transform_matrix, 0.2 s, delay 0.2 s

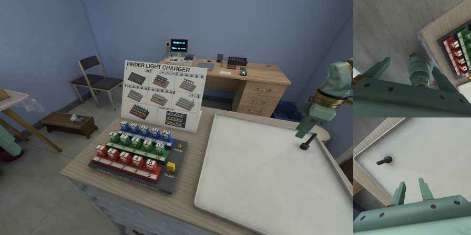R 470 -492 127, 0 2 -100, -73 69 1, 35. L 379 377 232, 0 0 -100, 34 -94 0, 110. Base. Head -7 39. Camera 174 -10 468, 78 -9 -62, -11 -99 0
right matrix: -0.689 -0.725 0.004 0.470 -0.725 0.689 0.019 -0.492 -0.017 0.010 -1.000 0.127; gripper: 0.035
left matrix: 0.940 0.341 -0.004 0.379 0.341 -0.940 0.002 0.377 -0.003 -0.003 -1.000 0.232; gripper: 0.110
base: 0.000 0.000 0.000
head: -0.114 0.674

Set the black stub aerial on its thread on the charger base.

right matrix: -0.874 -0.486 0.010 0.478 -0.486 0.874 0.010 -0.590 -0.014 0.003 -1.000 0.121
left matrix: 0.940 0.341 -0.004 0.380 0.341 -0.940 0.003 0.377 -0.003 -0.004 -1.000 0.231
